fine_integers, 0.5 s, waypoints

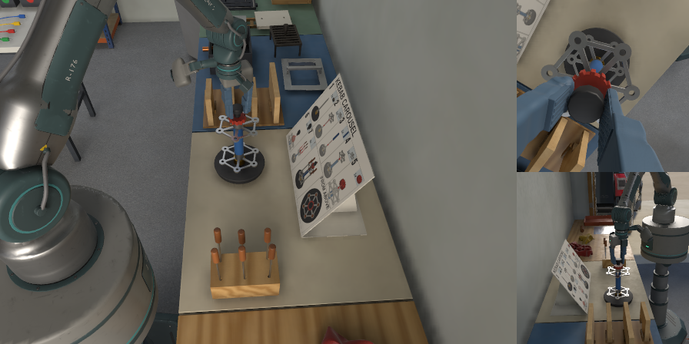R 516 306 238, 0 0 -100, -100 5 0, 32. Base. Camera 221 -485 944, 29 59 -75, 90 -43 1
51629,30624,23848,-21660,22750,23,3173,0,0,0

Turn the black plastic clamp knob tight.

51780,30986,23978,-16673,26558,-85,0,-5,-14,-2
